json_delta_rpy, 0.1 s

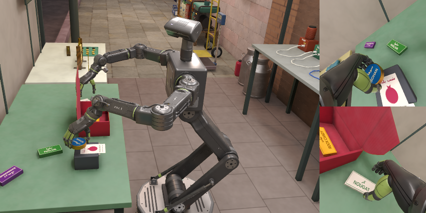R 573 -270 90, 0 0 -100, 86 52 0, 76, tips 15 1 124, 21 92 125, 4 92 125, -12 93 122, -28 94 107. L 558 348 129, 0 1 -100, -97 -22 -1, 66, tips 16 -7 124, 21 -88 125, 4 -89 125, -13 -84 122, -28 -86 109. Base. Camera 375 1625 964, -13 -88 -45, -99 11 6

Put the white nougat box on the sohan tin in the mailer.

{"left": {"position": {"x": -9.0, "y": -20.9, "z": 2.2}, "rotation": {"roll": 0.2, "pitch": 0.4, "yaw": -1.2}, "grip": 0.54}}
